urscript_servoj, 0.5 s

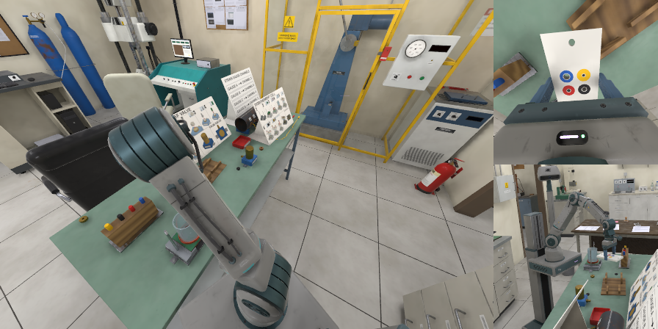R joints -31 30 -38 98 20 59 -10, 571 27 1004, 1 -1 -100, -5 -100 1, 84. Torso joints 509. Base. Camera -8 101 1528, 61 -44 -66, -59 -81 0
servoj([-0.5439, 0.5181, -0.6592, 1.7072, 0.3469, 1.0302, -0.1804])
rq_move(61)
set_torso([0.509])
set_base([0.000, 0.000, 0.0000])

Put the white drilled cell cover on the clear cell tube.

servoj([-0.8333, 0.3538, -0.8234, 1.8800, 0.2820, 1.0276, 0.3170])
rq_move(84)
set_base([0.000, 0.000, -0.0001])
